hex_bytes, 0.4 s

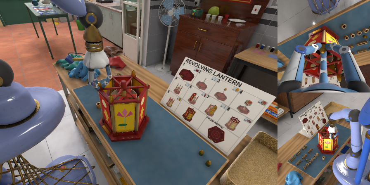R -149 350 488, -2 100 -3, 29 4 96, 11, tips 0 -15 146, 10 6 145, -11 6 145. Base. Camera 1396, 2 62 79, 100 -4 0

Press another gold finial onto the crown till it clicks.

80D7FF7E7800800800E2B8007128668FD89388C6F3899893800800800
